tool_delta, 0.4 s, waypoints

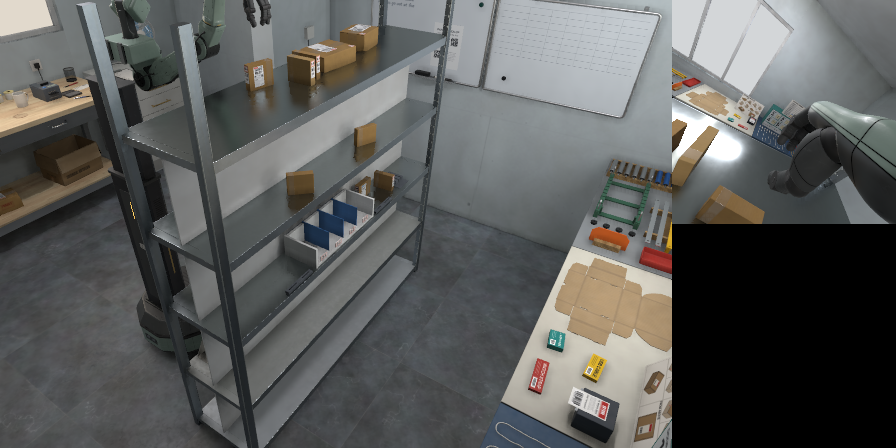R -274 428 1838, 21 96 -20, 69 -29 -66, 47, tips 20 23 148, 31 89 150, 8 89 149, -13 48 79. Base. Camera 1440, 0 58 81, 100 -1 0

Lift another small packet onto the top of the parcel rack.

R508474545513441492500t500501500i500500500m500499500r500500500 B500500500
